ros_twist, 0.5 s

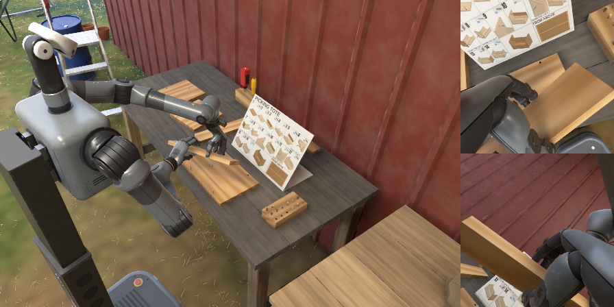R 522 24 994, 82 5 -57, 56 19 81, 46, tips 17 16 123, 26 78 125, 6 78 125, -15 78 121. L 558 -78 1004, -58 -10 -81, -81 -3 58, 68, tips 17 -8 124, 28 -93 126, 6 -93 125, -17 -93 121. Base. Camera -250 -970 2048, 54 53 -66, 69 -72 -1

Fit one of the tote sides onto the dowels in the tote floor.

right_twist: {linear: {x: 0.000, y: 0.000, z: 0.000}, angular: {x: 0.00, y: 0.00, z: 0.00}}
right_gripper: {position: 0.029}
right_thumb: {thumb_x: 0.000, thumb_y: 0.013, thumb_z: 0.000}
right_index: {index_x: -0.003, index_y: -0.019, index_z: 0.000}
right_middle: {middle_x: 0.000, middle_y: -0.017, middle_z: 0.000}
right_ring: {ring_x: 0.001, ring_y: -0.017, ring_z: 0.000}
left_twist: {linear: {x: 0.000, y: -0.001, z: 0.000}, angular: {x: 0.00, y: 0.00, z: 0.01}}
left_gripper: {position: 0.053}
left_thumb: {thumb_x: 0.000, thumb_y: 0.000, thumb_z: 0.000}
left_index: {index_x: 0.000, index_y: 0.000, index_z: 0.000}
left_middle: {middle_x: 0.000, middle_y: 0.000, middle_z: 0.000}
left_ring: {ring_x: 0.000, ring_y: 0.000, ring_z: 0.000}
cmd_vel: {linear: {x: 0.000, y: 0.000}, angular: {z: 0.000}}
